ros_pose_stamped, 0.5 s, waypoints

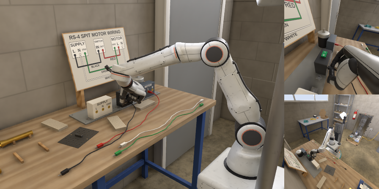R 692 94 886, 43 -3 -90, -7 -100 0, 0, tips 22 52 153, 26 79 157, 9 64 89, -15 61 79, -31 59 72. Base. Camera -216 930 1407, 64 -68 -36, -73 -68 -1
pose: {position: {x: 0.6923, y: 0.0936, z: 0.8861}, orientation: {x: 0.975, y: -0.033, z: 0.218, w: 0.008}}
gripper: {position: 0.0000}
thumb: {thumb_x: 0.0223, thumb_y: 0.0517, thumb_z: 0.1534}
index: {index_x: 0.0259, index_y: 0.0794, index_z: 0.1565}
middle: {middle_x: 0.0094, middle_y: 0.0641, middle_z: 0.0890}
ring: {ring_x: -0.0148, ring_y: 0.0611, ring_z: 0.0794}
little: {little_x: -0.0313, little_y: 0.0594, little_z: 0.0718}
base: {forward: 0.0000, left: 0.0000, turn_left: 0.000}

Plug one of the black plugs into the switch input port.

pose: {position: {x: 0.6966, y: 0.0949, z: 0.8861}, orientation: {x: 0.976, y: -0.027, z: 0.217, w: 0.006}}
gripper: {position: 0.0012}
thumb: {thumb_x: 0.0247, thumb_y: 0.0578, thumb_z: 0.1509}
index: {index_x: 0.0269, index_y: 0.0725, index_z: 0.1535}
middle: {middle_x: 0.0094, middle_y: 0.0633, middle_z: 0.0886}
ring: {ring_x: -0.0151, ring_y: 0.0615, ring_z: 0.0791}
little: {little_x: -0.0302, little_y: 0.0584, little_z: 0.0724}
base: {forward: 0.0001, left: -0.0005, turn_left: 0.000}
